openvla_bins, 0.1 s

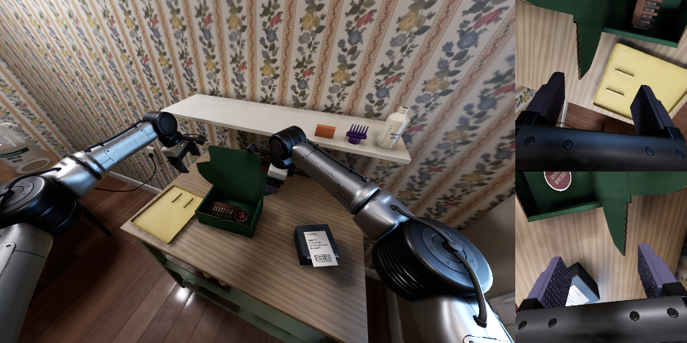R 58 26 586, -11 58 81, 28 -76 58, 80. L -263 -40 661, 23 63 74, -29 77 -57, 79. Base. Camera 633, 0 -76 -65

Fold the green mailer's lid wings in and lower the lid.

128 128 128 128 128 128 217 128 128 128 128 128 128 216 128 128 128
